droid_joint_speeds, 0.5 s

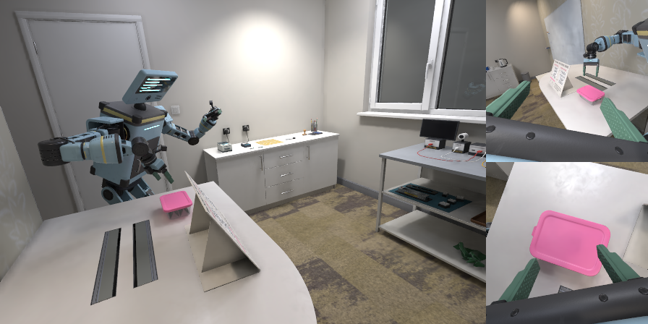R joints 105 91 -85 127 -79 63 -33, 385 -345 195, 18 40 -90, 91 -42 0, 90. L joints 56 48 4 105 -50 80 -67, 459 275 423, 13 -99 -7, -92 -9 -39, 110. Torso joints 425. Base. Camera 990 -1346 580, -19 94 -29, 98 18 -8

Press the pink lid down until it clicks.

done
